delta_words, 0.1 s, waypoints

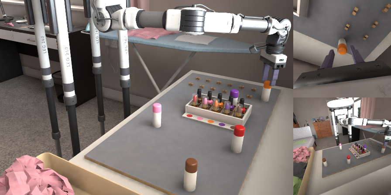R 511 434 1080, 1 100 0, -15 0 99, 51. Base. Camera 540, 0 43 90, 100 0 0

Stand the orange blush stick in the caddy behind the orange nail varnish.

R down 14 tipaway 0 B500501500
